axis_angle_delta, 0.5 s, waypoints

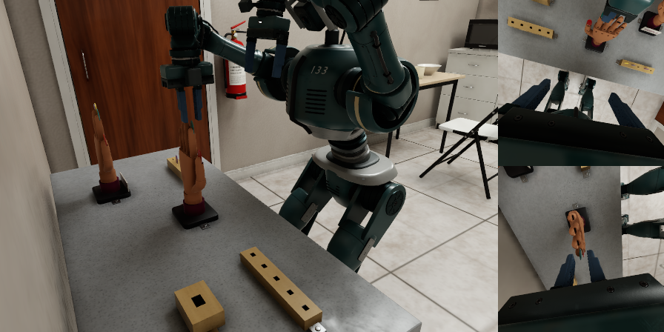R 457 -1 292, 0 1 -100, -100 -2 0, 24. L 270 19 384, 19 1 -98, 5 -100 0, 109. Base. Camera 740 773 510, -45 -80 -40, -87 50 -3

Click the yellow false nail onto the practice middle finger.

right position: -2.2 -9.8 -0.7; rotation: -0.73 0.62 -0.29 0.1
left position: 0.0 0.0 0.0
base: 0.0 0.0 0.0
